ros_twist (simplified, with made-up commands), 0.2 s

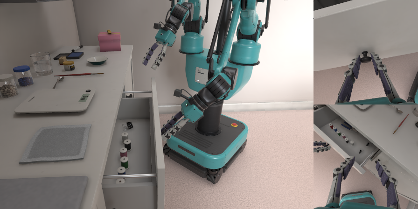R 571 -42 280, 60 -15 -79, -24 -97 0, 69. L 732 187 94, 49 -49 -72, -71 -71 1, 33. Camera 1230 602 561, -65 -60 -47, -67 74 -1

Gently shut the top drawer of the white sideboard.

right_twist: {linear: {x: 0.002, y: 0.000, z: 0.000}, angular: {x: 0.00, y: 0.00, z: 0.00}}
right_gripper: {position: 0.069}
left_twist: {linear: {x: 0.136, y: -0.134, z: 0.000}, angular: {x: 0.00, y: -0.02, z: 0.00}}
left_gripper: {position: 0.001}
